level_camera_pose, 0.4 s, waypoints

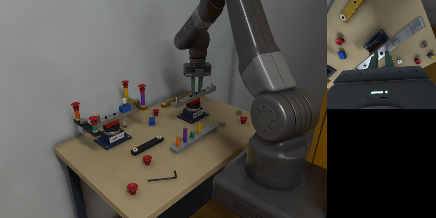R 136 459 1110, 0 100 0, 99 0 14, 19. Base. Camera 1380, -1 44 90, 100 2 0
R534615527500600500599500514019 B500500500

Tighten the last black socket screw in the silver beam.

R534615528500600500599500515000
